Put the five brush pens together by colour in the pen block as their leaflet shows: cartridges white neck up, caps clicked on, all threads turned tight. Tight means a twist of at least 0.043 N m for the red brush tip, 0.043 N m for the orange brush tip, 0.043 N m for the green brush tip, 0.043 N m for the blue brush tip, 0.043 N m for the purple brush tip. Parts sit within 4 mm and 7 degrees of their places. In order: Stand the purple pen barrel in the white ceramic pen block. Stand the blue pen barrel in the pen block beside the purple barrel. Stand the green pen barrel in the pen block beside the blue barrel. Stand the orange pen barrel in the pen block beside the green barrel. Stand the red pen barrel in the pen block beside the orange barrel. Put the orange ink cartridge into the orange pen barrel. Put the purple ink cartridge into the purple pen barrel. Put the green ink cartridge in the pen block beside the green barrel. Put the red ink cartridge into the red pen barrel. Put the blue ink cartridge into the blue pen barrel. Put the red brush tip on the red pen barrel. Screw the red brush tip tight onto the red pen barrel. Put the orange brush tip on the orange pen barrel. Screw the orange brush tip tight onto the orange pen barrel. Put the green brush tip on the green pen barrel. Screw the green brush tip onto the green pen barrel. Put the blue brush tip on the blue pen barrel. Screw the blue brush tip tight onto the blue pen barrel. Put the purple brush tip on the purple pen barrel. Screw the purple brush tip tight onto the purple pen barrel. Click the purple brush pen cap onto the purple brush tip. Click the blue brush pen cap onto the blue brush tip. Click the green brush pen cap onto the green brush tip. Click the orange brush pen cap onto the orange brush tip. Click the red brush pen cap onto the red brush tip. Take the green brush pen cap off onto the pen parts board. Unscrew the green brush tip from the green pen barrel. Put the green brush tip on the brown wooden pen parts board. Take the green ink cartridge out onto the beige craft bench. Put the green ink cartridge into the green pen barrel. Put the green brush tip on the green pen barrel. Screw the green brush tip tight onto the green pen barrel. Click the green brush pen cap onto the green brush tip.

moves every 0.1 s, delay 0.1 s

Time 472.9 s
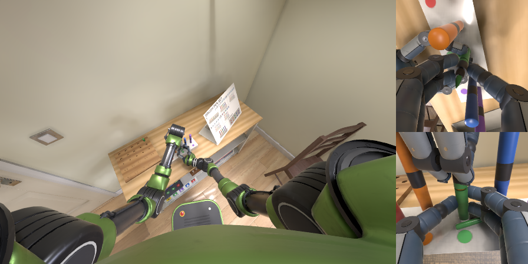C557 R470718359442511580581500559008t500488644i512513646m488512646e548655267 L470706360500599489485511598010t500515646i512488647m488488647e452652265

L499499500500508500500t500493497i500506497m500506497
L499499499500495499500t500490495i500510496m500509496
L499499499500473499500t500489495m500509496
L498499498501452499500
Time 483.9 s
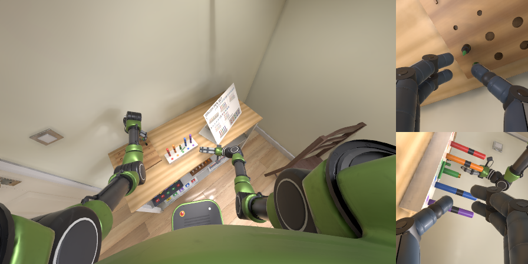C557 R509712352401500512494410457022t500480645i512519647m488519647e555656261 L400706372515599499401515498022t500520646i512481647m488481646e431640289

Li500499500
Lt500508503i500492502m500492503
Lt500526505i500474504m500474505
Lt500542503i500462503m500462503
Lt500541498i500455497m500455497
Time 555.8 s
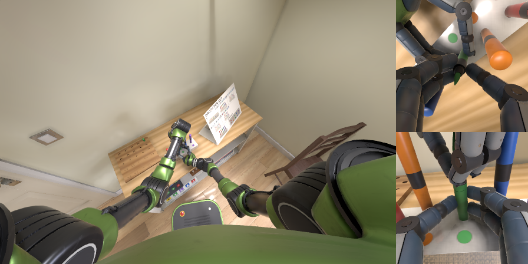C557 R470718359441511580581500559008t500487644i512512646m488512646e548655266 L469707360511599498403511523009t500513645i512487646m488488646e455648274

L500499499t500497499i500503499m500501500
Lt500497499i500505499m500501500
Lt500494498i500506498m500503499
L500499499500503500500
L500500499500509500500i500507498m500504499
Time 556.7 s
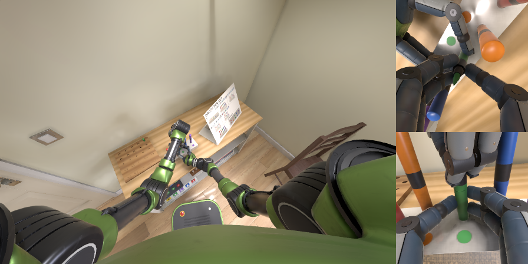C557 R470718359441511580581500559008t500487644i512512646m488512646e548655266 L469707360510599494414512550005t500511644i512488646m488491645e455649272

L502499500500566500500t500492497i500509496m500505498
L502499500500562500500t500493497i500507497m500504498
L501499501501545500500t500498499i500502499m500501499
L500499500501526499500t500501500i500499500m500499500
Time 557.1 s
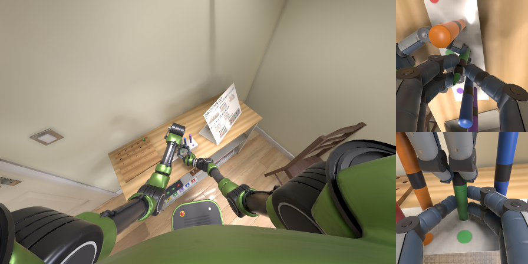C557 R470718359441511580581500559008t500487644i512512646m488512646e548655266 L470707361502599487477513597004t500511644i512488646m488492645e452651267

L500499499501508499500t500503500i500498500m500497500
L500499497500494500500t500504500i500497500m500496500
L499499497500473500500t500504500i500496500m500495500
L499499497500453500500
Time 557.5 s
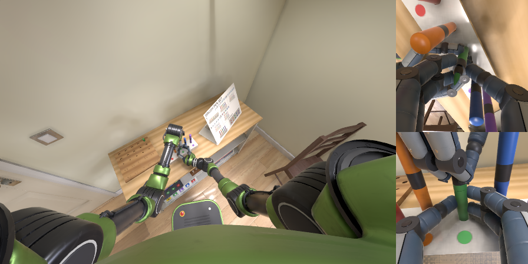C557 R470718359441511580581500559008t500487644i512512646m488512646e548655266 L470707361500599488496512599010t500514644i512485646m488489645e451652265

L498499498501439500500t500503500i500497500m500496501
L499499499501435501500t500498501i500504500m500501501
L499499499501434501500m500502501
L499499499500437501500i500505500m500503501
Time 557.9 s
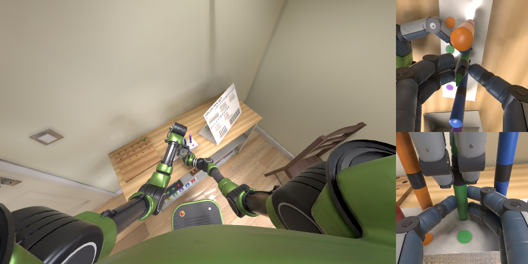C557 R470718359441511580581500559008t500487644i512512646m488512646e548655266 L470707360508599491436512576016t500517645i512483647m488485646e453651268

L498499499500454501500t500496500i500505500m500504500
L498499499500474501500t500498500i500501500m500501500
L499499499500493500500t500495498i500503499m500502499
L500500499500506500500t500495497i500504497m500503498
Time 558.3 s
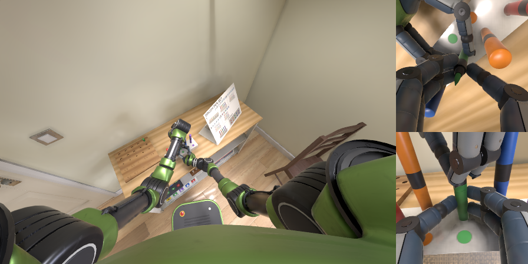C557 R470718359441511580581500559008t500487644i512512646m488512646e547655266 L469707360511599498404511525008t500513646i512487647m488488646e455648274

L500500500500527500500t500496498i500503498m500502499
L501500501500547500500t500495498i500506498m500503499
L501499501499561500500t500494498m500504499
L502499501500565500500t500493498i500507498m500505499
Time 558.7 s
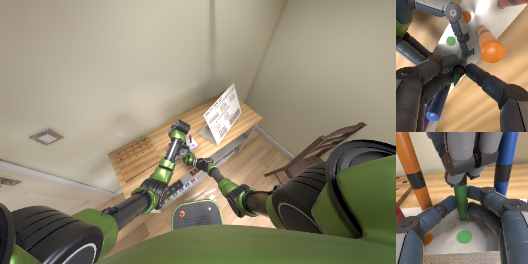C557 R470718359441511580581500559008t500487644i512512646m488512646e548655266 L469707360510599494414512550006t500512644i512488646m488489645e455649272

L502499501500566500500t500492497i500508497m500505498
L502499500501562499500t500493498i500506498
L501499500501545500500t500498499i500502499m500501499
L500499500501525500500t500501500i500499500m500499500
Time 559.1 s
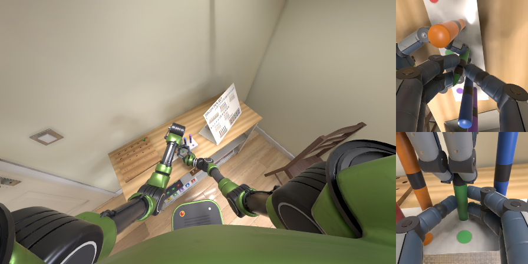C557 R470718359441511580581500559008t500487644i512512646m488512646e548655266 L470707361502599487478513597004t500511644i512489646m488490645e452651267

L500499499501508500500t500503500i500498500m500497500
L500498498500495499500t500504500i500497500m500496500
L499499497500473499500t500505500i500496500m500495500
L499499497500452500500
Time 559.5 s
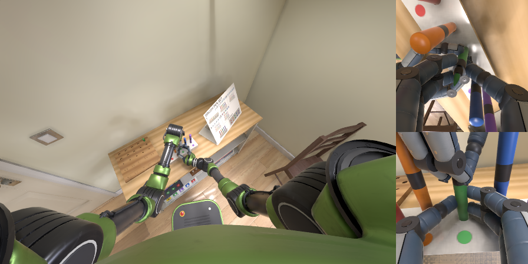C557 R470718359441511580581500559008t500487644i512512646m488512646e548655266 L470707361500599488497512599010t500514645i512486646m488488645e451652265

L498499498500439501500i500497500m500497500
L499499499501435501500t500497501i500504500m500502501
L499499499501434501500t500497501
L499499498501438501500t500496501m500503501
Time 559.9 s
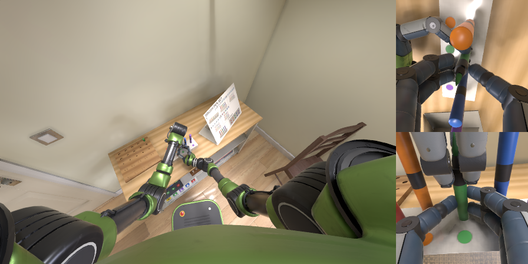C557 R470718359441511580581500559008t500487644i512512646m488512646e548655266 L470707360508599491436512576016t500517645i512483646m488484646e453651269

L498499498500454501500t500496500i500505500m500505500
L498499499500474501500t500498499i500501500m500501500
L498500500500492500500t500494497i500504498m500504498
L499500500500506500500t500490495i500508496m500506497
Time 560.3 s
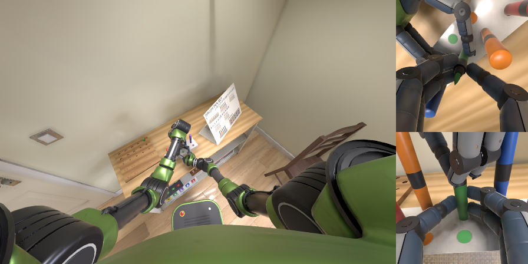C557 R470718359441511580581500559008t500487644i512512646m488512646e547655266 L469707360511599498404511525008t500513646i512487647m488488647e455648274

L501500500499528500500t500493497i500506497m500504498
L502499500499548500500t500493498i500507498m500504499
L502499501500561500500t500494498
L501499501500565500500t500492497i500508497m500504499
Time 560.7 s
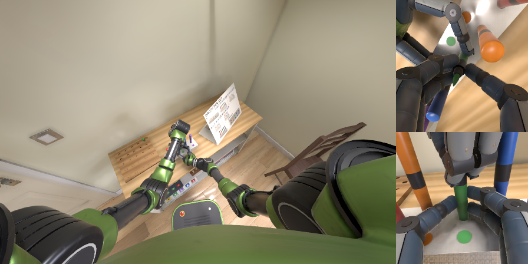C557 R470718359441511580581500559008t500487644i512512646m488512646e548655266 L469707360510599493414512550005t500511644i512488646m488490645e455649272

L502499501500565499500t500491496i500509496m500505498
L502499500501562499500t500493497i500507497m500504498
L501499500501545499500t500498499i500502499m500501499
L500499500501526500500t500501500i500499500m500499500
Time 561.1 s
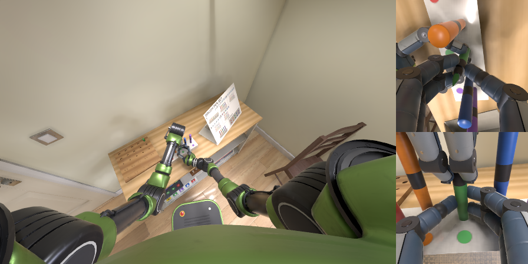C557 R470718359441511580581500559008t500487644i512512646m488512646e548655266 L470707361502599487477513597004t500511644i512488646m488491645e452651267

L500498499501508500500t500503500i500498500m500497500
L500498498501495500500t500504500i500497500m500496500
L499499497500473500500t500505500i500496500m500495500
Rt500522489i500479490 L499499497500452500500t500505501i500495500m500494501
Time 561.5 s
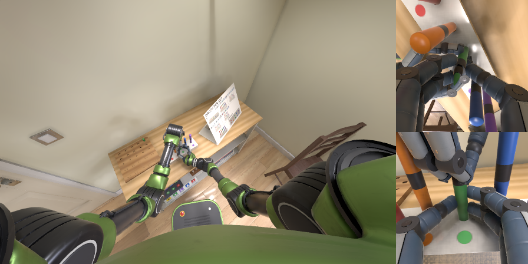C557 R470718359441511580581500559008t500487644i512512646m488512646e548655266 L470707361500599488497512599010t500514644i512485646m488488645e451652265

L498499498501439500500t500504501i500497500
L498499499501435501500t500497501i500504500m500502501
L499500499501434501500
L499499499500437501500t500495500m500504500
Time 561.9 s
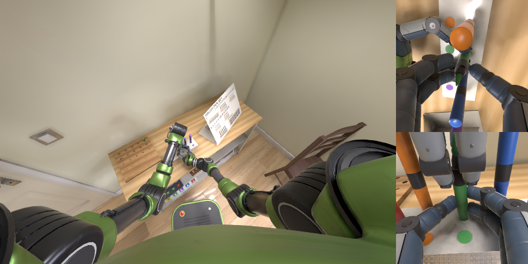C557 R470718359441511580581500559008t500487644i512512646m488512646e548655266 L469707360508599491436512576018t500518645i512482646m488483646e453651268

L499499498500454501500t500496500i500505500m500505500
L498499499500474501500t500498499i500501500m500501500
L499499499500490500500t500494497i500504498m500503498
L499499499t500494497m500503498
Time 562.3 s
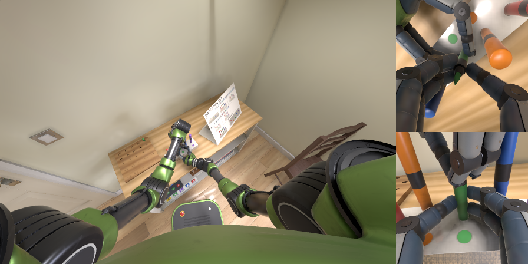C557 R470718359441511580581500559008t500487644i512512646m488512646e547655266 L469707360511599498404511525008t500513646i512487647m488488647e455648274

Lt500496498m500502499
L500499499500500500500t500495499i500505499m500502500
Lt500494498i500506498m500503499
Lt500493498i500507498m500505499
L500499499500503500500t500493497
